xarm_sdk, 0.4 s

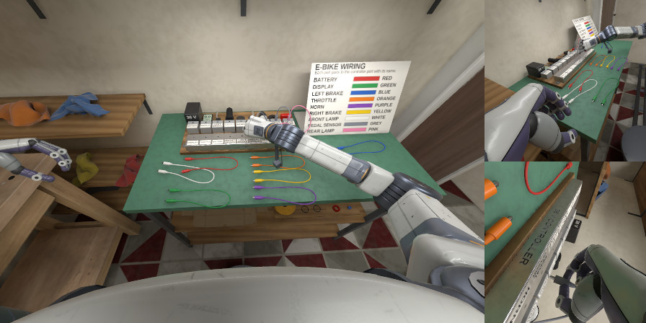R 652 -82 96, 89 -12 -44, 14 99 1, 1, tips 18 35 106, 19 56 108, 6 45 63, -11 43 56, -22 42 51. L 390 478 183, -25 -49 -84, -75 64 -15, 24, tips 15 -28 124, 21 -66 125, 4 -66 125, -12 -67 122, -27 -69 109. Base. Camera 125 -4 539, 61 -3 -79, -5 -100 0
right.set_servo_cartesian([652.4, -82.5, 96.0, 179.2, 63.7, 171.3])
right.set_gripper_position(6)
right.move_thumb(17.7, 34.8, 106.0)
right.move_index(18.6, 55.8, 108.0)
right.move_middle(6.2, 45.2, 62.8)
right.move_ring(-10.5, 43.0, 55.8)
right.move_little(-22.1, 41.6, 50.7)
left.set_servo_cartesian([390.4, 478.4, 183.2, -169.7, -31.7, -136.1])
left.set_gripper_position(211)
left.move_thumb(15.1, -27.5, 124.4)
left.move_index(21.0, -66.2, 125.4)
left.move_middle(4.1, -66.5, 125.0)
left.move_ring(-12.4, -67.2, 121.7)
left.move_little(-27.4, -68.8, 109.3)
base.move(0.0, 0.0, 0.0)

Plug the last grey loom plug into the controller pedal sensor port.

right.set_servo_cartesian([652.4, -82.5, 91.1, 179.3, 64.0, 171.4])
right.set_gripper_position(0)
right.move_thumb(20.5, 53.4, 95.4)
right.move_index(22.6, 38.0, 96.2)
right.move_middle(6.2, 44.4, 62.5)
right.move_ring(-10.7, 43.3, 55.6)
right.move_little(-21.7, 41.5, 50.7)
left.set_servo_cartesian([390.4, 478.6, 182.9, -169.7, -31.8, -136.1])
left.set_gripper_position(207)
left.move_thumb(15.2, -27.5, 124.4)
left.move_index(21.0, -66.4, 124.7)
left.move_middle(4.1, -65.8, 125.5)
left.move_ring(-12.4, -67.1, 121.7)
left.move_little(-27.3, -68.6, 109.3)
base.move(0.0, 0.3, 0.0)
